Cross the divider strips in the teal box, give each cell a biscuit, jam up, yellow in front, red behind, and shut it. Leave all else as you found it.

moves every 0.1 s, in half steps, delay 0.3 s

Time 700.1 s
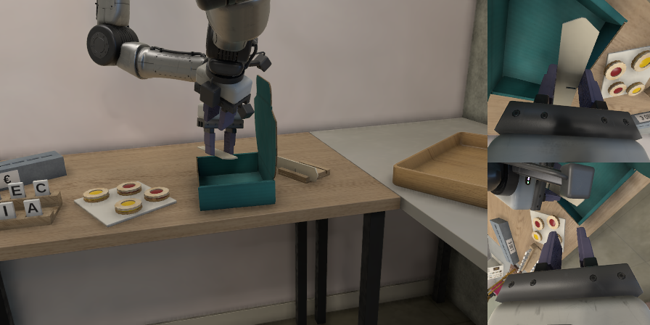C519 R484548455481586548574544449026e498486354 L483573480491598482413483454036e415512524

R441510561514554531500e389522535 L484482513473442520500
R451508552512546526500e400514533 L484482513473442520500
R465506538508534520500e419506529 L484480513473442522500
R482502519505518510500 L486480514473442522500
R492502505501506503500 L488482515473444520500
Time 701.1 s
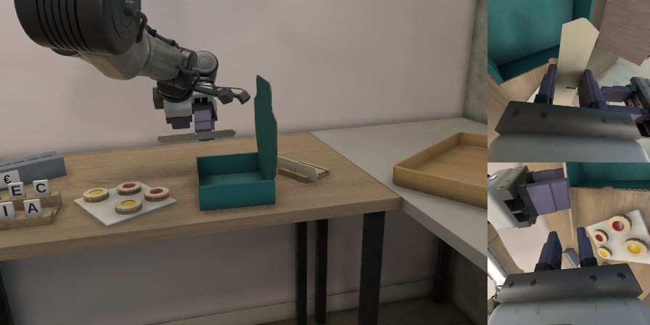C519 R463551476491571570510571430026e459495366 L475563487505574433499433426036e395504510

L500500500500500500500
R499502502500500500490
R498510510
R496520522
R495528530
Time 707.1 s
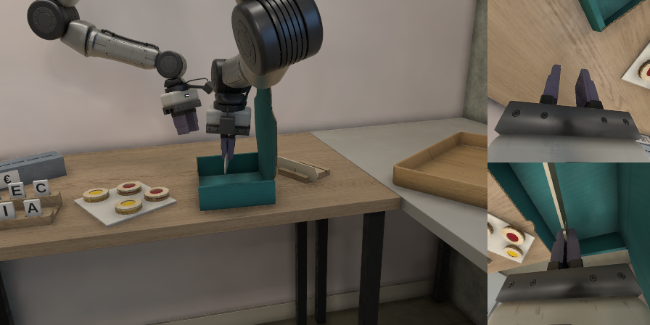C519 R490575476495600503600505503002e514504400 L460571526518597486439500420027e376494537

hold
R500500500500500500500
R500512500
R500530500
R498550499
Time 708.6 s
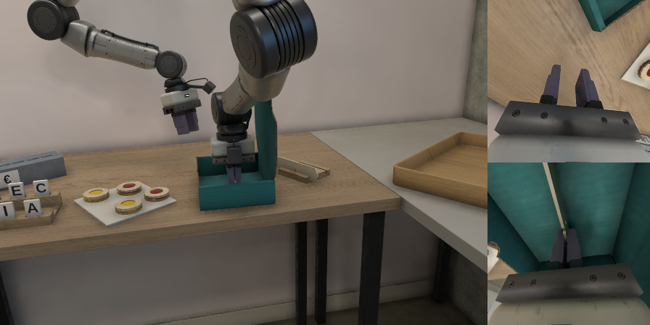C519 R491592476500600500599500514002e511507407 L460571526518597486439500420027e376494537

hold
hold
hold
hold
hold
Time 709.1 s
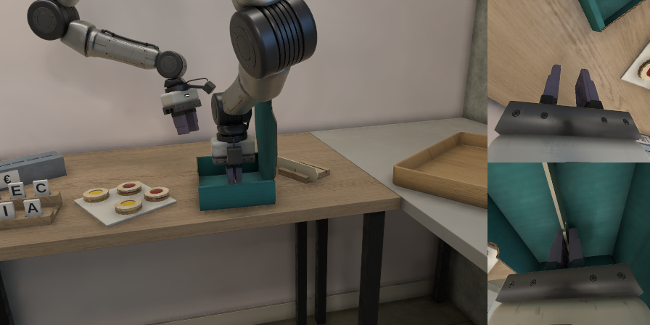C519 R491592476500600500599500514010e511507407 L460571526518597486439500420027e376494537

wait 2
R501486498500500500509
R501472498
R500460500
R499456497
R501450481500496500500
R503450456500492500500
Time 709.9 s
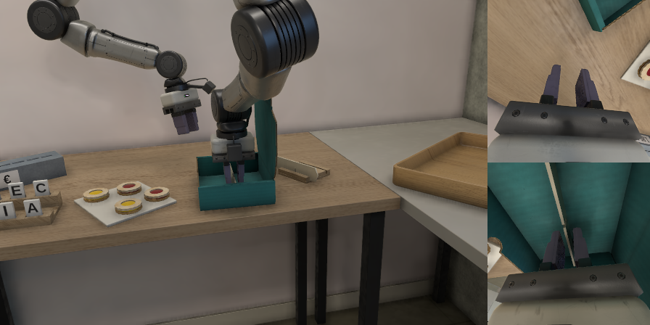C519 R491589476500600500599500514017e512506405 L459571526518597486439500420027e376494537

R507466424500486500500
R507486400500482500500
R506498385498480499500e524458413
R508500386498478499500
R521500391500476500500
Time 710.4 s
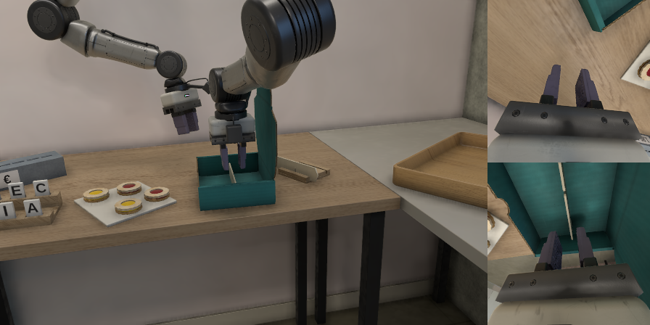C519 R492578465500600500598500520026e517500390 L460571526518597486439500420027e376494537

R538500399500474500500
R567500423500474500500
R592500453499474502500
R611500484500474500500
R613500501500474500500
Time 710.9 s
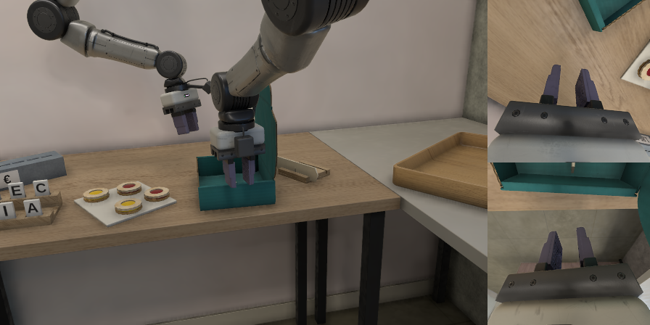C519 R497577439500600500592500538026e522490374 L459571526518597486439500420027e376494537

R606500525500478500500e556474534 L500500500
R597500549500482500500
R573498578500488500500
R545500598500492500500
R523500609
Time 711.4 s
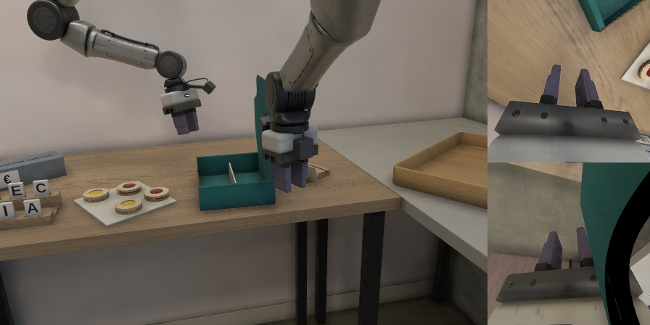C519 R525577436500600500581500559026e538479376 L459571526518597486439500420027e376494537

R515500614
R511498615
R509498614
R509500612
R512500607
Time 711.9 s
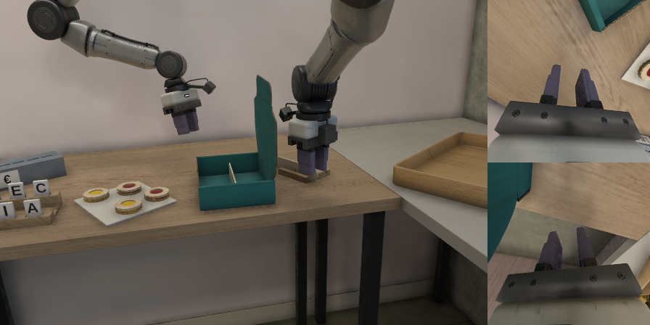C519 R534577462500600500578500563026e542485398 L460571526518597486439500420027e376494537

R508500586
R504500559
R502500529
hold
hold
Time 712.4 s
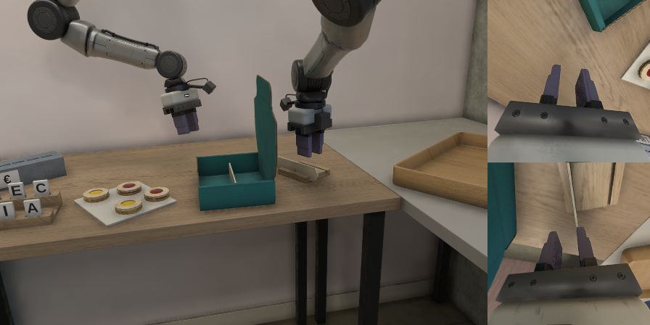C519 R537577488500600500578500563026e541489419 L460571526518597486439500420027e376494537

hold
hold
hold
R496512505500500500490
R490524509e492508521
R486536514
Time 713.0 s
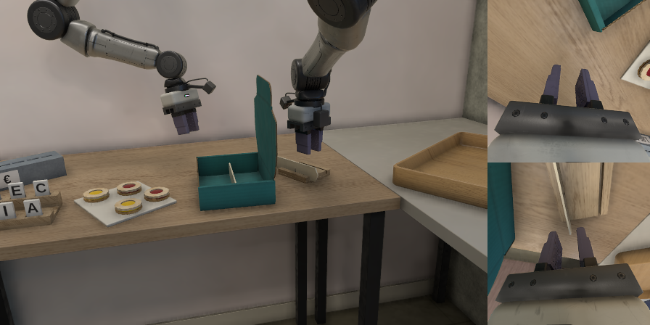C519 R537577490500600500578500563026e541489420 L460571526518597486439500420027e376494537

R488538515
R490540509
R496536505
R500530500
R500526500
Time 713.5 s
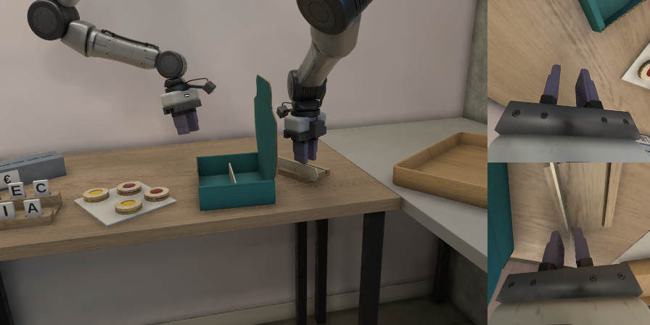C519 R534586493500600500578500563016e537493426 L460571526518597486439500420027e376494537

R500516500
hold
hold
R501500498500500500484
R500500500
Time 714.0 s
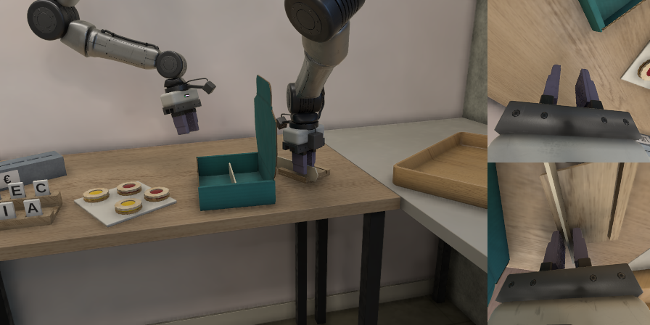C519 R534591493500600500578500563016e534495429 L459571526518597486439500420027e376494537

hold
hold
hold
hold
hold
hold
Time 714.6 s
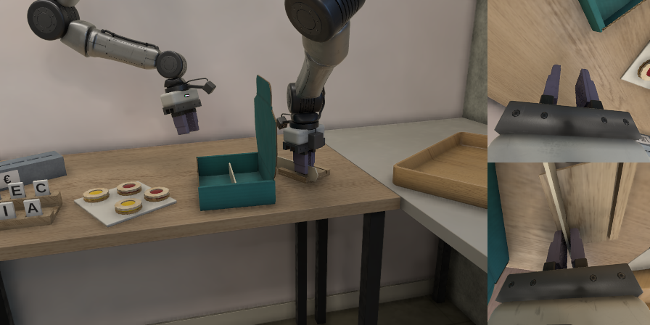C519 R534591493500600500578500563003e534495429 L460571526518597486439500420027e376494537

R500484500
R500466500
R501442498
R499428491500502500500
R498434459500508500500
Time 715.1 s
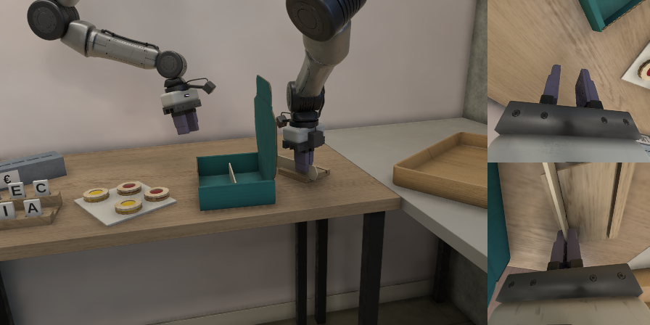C519 R534588493500600500578500563002e536494427 L460571526518597486439500420027e376494537

R499454423500516500500
R499478395499522502500e514480399
R498494386499524502500
R498500386500526500500
R496502383498526499500
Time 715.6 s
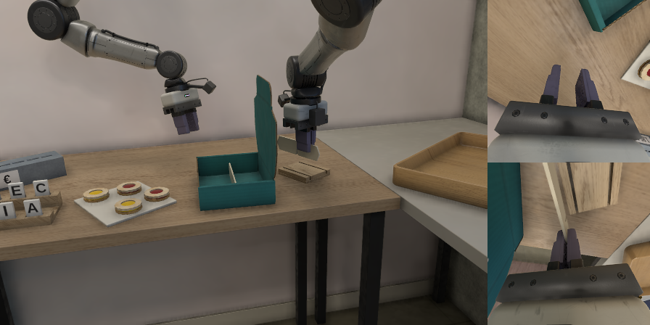C519 R534574480500600501583500555002e542488409 L460571526518597486439500420027e376494537

R496502383500524500500
R498502386500524500500
R498500386500524500500
R495500387499526502500
R483500391499530502500
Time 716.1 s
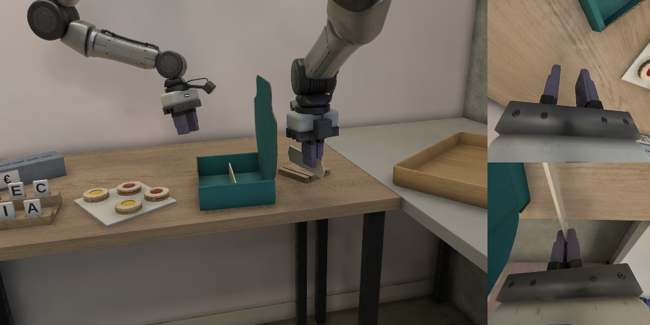C519 R534574451500600500593499536002e539483383 L460571526518597486439500420027e376494537

R462500401500534500500
R432502426500538500500e458484442
R407502453500540500500e454500457
R391500477500540500500e448514472
R386500490500538500500
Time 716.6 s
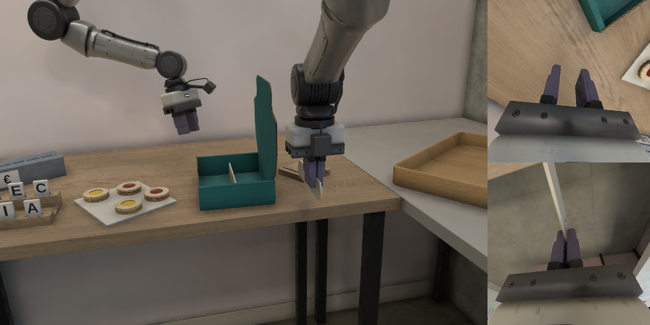C519 R529574427500600500599500512002e532476365 L460571526518597486439500420027e376494537

R387500501500540500500
R389502512500544500500
R404502539500552500500
R424502568500558500500
R454502596500562500500e451568557
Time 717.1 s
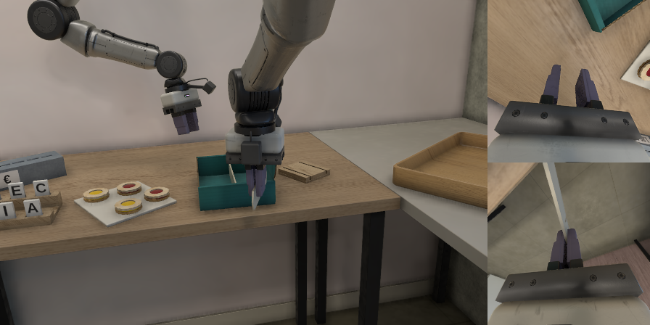C519 R498574423500600500596500472002e515481358 L460571526518597486439500420027e376494537

R475502608500560500500
R492502614500558500500
R492500614500556500500
R492502612500556500500
R492502612500556500500e455550592
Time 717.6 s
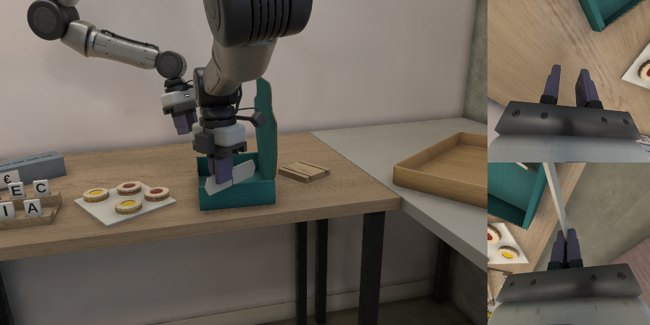C519 R487575442500600500573500432002e504494367 L460571526518597486439500420027e376494537

R490502612500556500500e456544597
R492500608500552500500
R494500585500542500500
R497500559501530498500
R498500527
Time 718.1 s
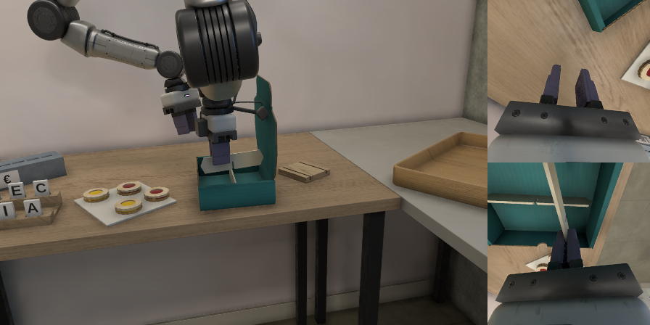C519 R484575474500600500527500404002e490510395 L460571526518597486439500420027e376494537

R498500510500504500500
hold
hold
R500518500
R500534500
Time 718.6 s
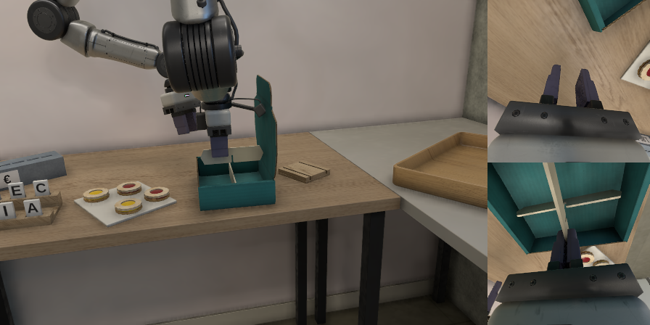C519 R483575482500600500514500401002e485512402 L460571526518597486439500420027e376494537

R500538500
R499530502
R500526500
R500524500
R501522498
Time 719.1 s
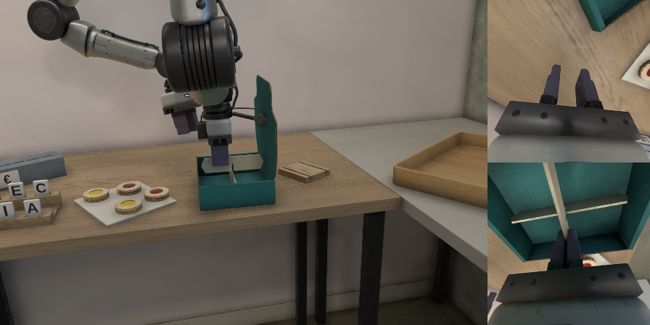C519 R483582482500600499514499401002e485512404 L460571526518597486439500420027e376494537

R500522500
R500522500e506500507
R500522500
R500522500
R500520500
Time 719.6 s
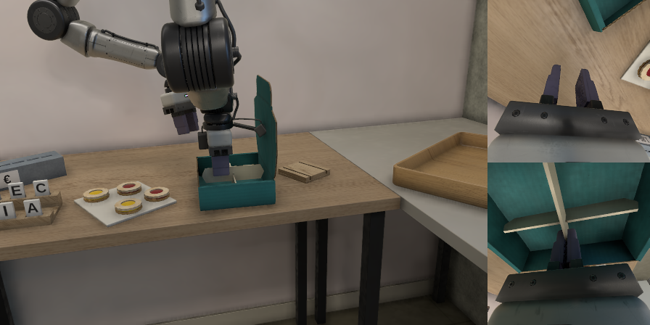C519 R483588482500600500514500401002e485512406 L460571526518597486439500420027e376494537

R500512500
hold
hold
hold
R500500500500500500511
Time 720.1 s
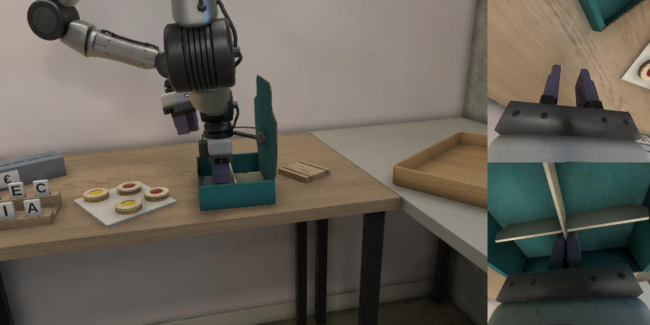C519 R483592482500600500514500401002e485513407 L460571526518597486439500420027e376494537

hold
hold
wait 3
R500490500
R500472500
R509464505
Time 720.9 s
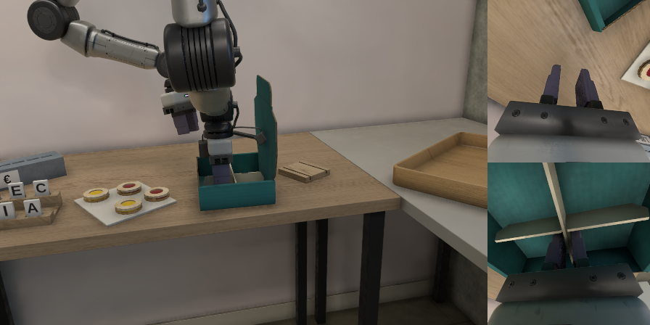C519 R483592482500600500514500401013e485513407 L460571526518597486439500420027e376494537

R527468514
R535484520
R532502516
R518516509
R507522503
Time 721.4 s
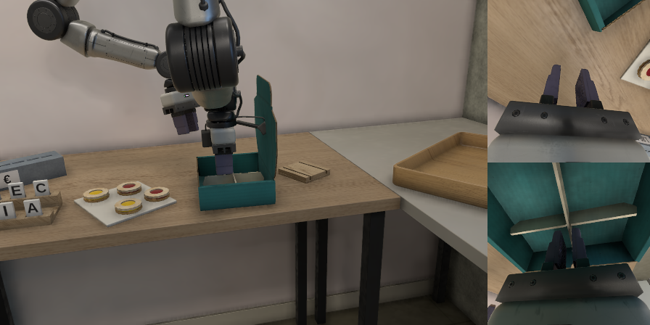C519 R488585484500600500514500401013e487512407 L460571526518597486439500420027e376494537

R502518501
R499514497
hold
hold
R499496497
R496476494e506498485
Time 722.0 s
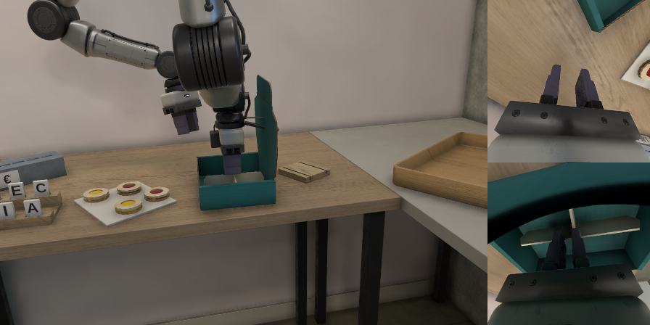C519 R490587486500600500514500401013e488512409 L460571526518597486439500420027e376494537

R479456488503498499500e500496472
R460450476501496496540
R430468463502494494540
R410488454501494492540
R402502449501492492540e451492454
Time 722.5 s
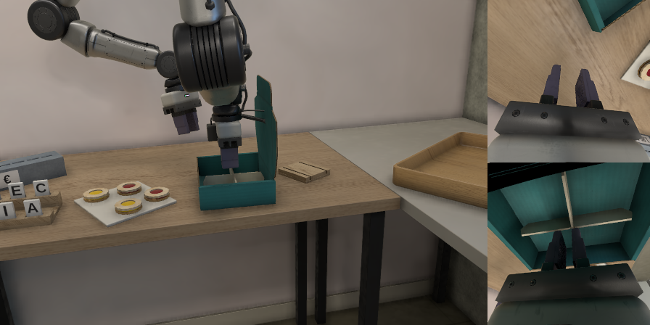C519 R486580483501600500515500401013e487512404 L460571526518597486439500420027e376494537

R402504449501492492540e454490457
R402504449503492493538e453488459
R400504448503492493500e448488462
R400504448501492492500e449486466
R402504449501492492500e449486470
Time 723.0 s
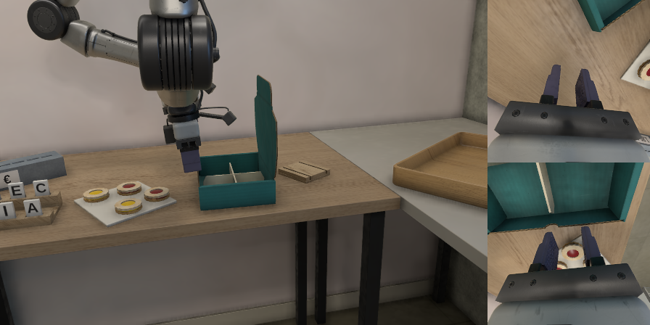C519 R463579471508600502522500402047e475510393 L460571526518597486439500420027e376494537

R406504450501492492500e452484474
R409502451502492494500e453484476
R427502462502494494500e463486484
R450502475501496496500
R476502489
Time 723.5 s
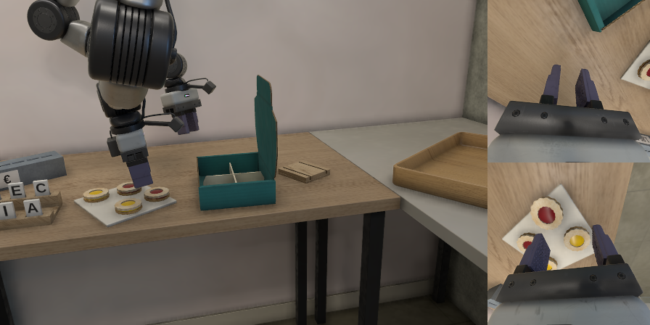C519 R440580459514599504528500404067e465507387 L460571526518597486439500420027e376494537

R491500495
hold
hold
R507520503
R515540506
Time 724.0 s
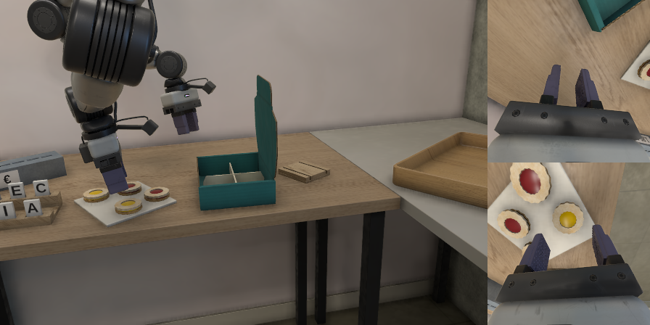C519 R431580454516598506530500405067e459505384 L460571526518597486439500420027e376494537

R519550507
R513548505
R506544502
R502536501
R500520500
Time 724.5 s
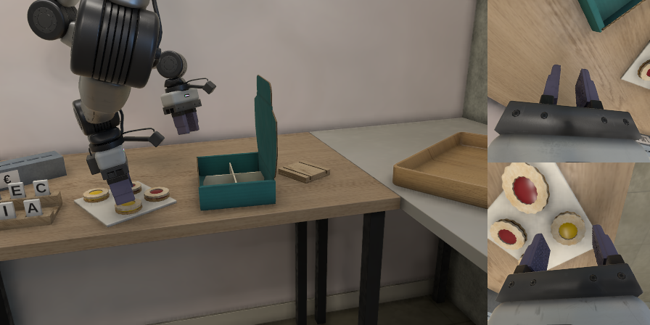C519 R434589455517598505530500405067e460506388 L460571526518597486439500420027e376494537

R500508500
hold
R500500500500500500497
R500498500500500500496
hold
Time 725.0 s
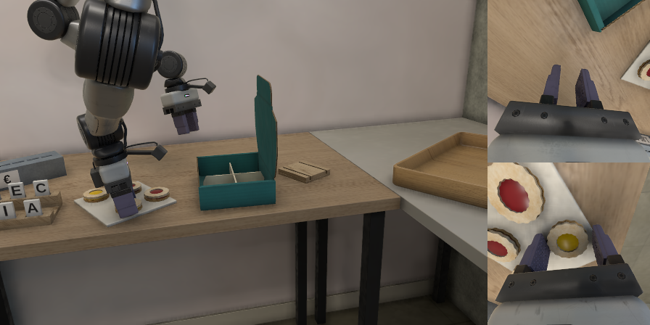C519 R434594455516599505530500405067e459507390 L460571526518597486439500420027e376494537

hold
R500500500500500500497
hold
R500500500500500500497
hold
R500500500500500500497
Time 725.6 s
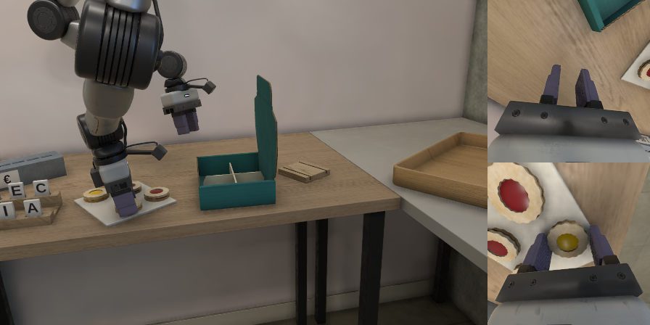C519 R434594455516599505530500405060e459507390 L460571526518597486439500420027e376494537

hold
hold
hold
R500482500e507500494
R500460500e508496484
R505436504e507492475
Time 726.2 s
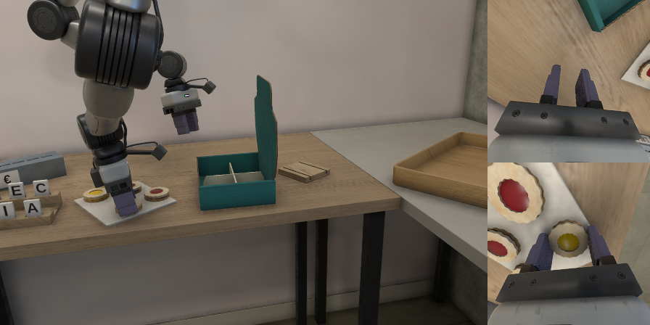C519 R434594455516599505530500405055e459507390 L460571526518597486439500420027e376494537

R512426509e505492474
R534432530500504500500e512500492
R558450549500506500500e519510511
R578466565501508498500e525516531
R583478569499508497500e529518543
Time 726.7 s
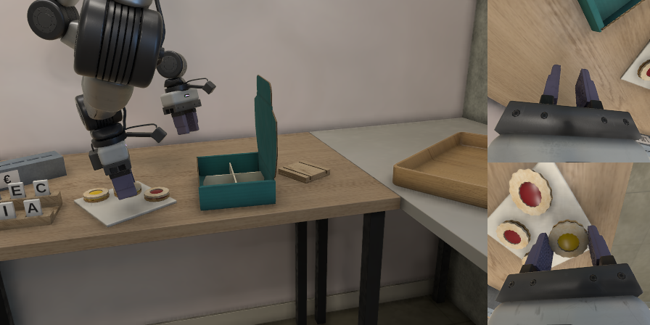C519 R435581456516599505530500405055e462506385 L460571526518597486439500420027e376494537

R584486572500510500500e531518550
R585494574500510500500e531518554
R586502573500510500500e533518559
R583510569500508500500e535516562
R581516569500508500500e534512564
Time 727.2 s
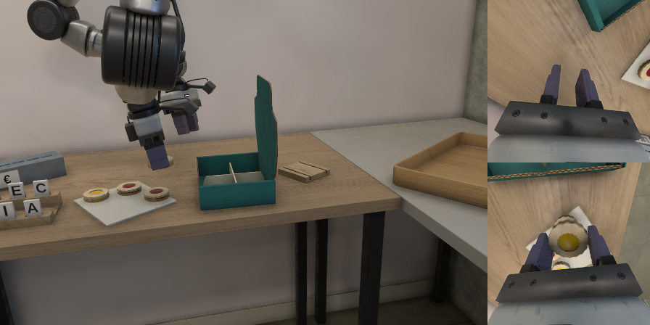C519 R455574473517599504523500403055e469510396 L460571526518597486439500420027e376494537

R578520565500508500500e532510563
R561516553500508500500e527506553
R544512538
R522506517500502500500
R507502505
